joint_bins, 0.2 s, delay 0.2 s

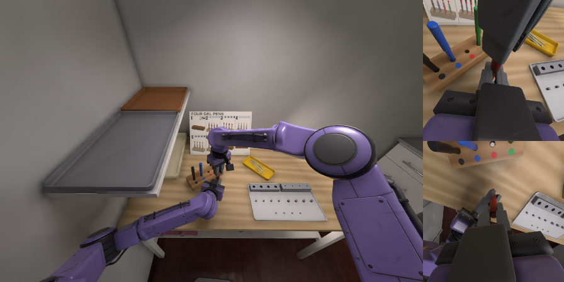R joints 119 -2 44 74 -23 -71 31, 544 3 950, 0 0 -100, 62 -78 0, 16. L joints 33 26 113 108 -32 74 -137, 545 2 872, 84 -22 -50, -25 -97 0, 11. Torso joints 767. Base. Camera 135 6 1491, 76 5 -65, 7 -100 0

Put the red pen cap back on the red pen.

127 128 128 127 129 127 128 80 128 128 128 128 128 128 128 0 128 128 128 128
